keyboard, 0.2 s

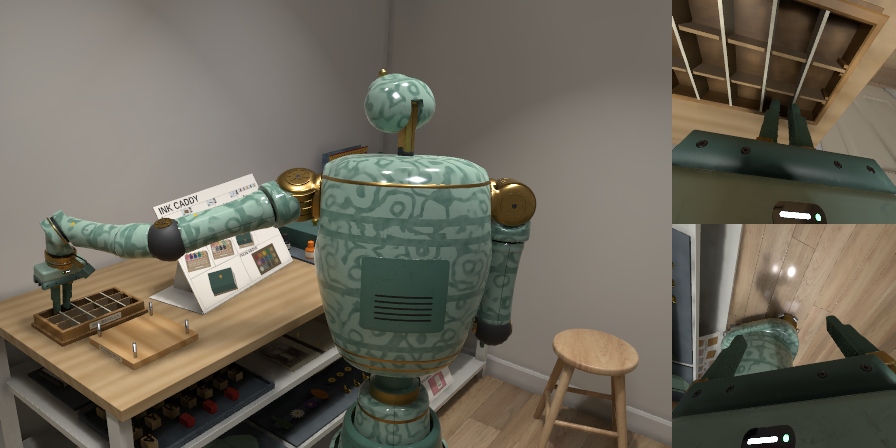R 396 917 1611, 0 100 0, 100 0 -6, 110. L -661 684 1350, -16 98 12, -62 -1 -78, 14. Base. Camera 1573, 1 32 95, 100 -2 0

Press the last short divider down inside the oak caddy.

L> r6
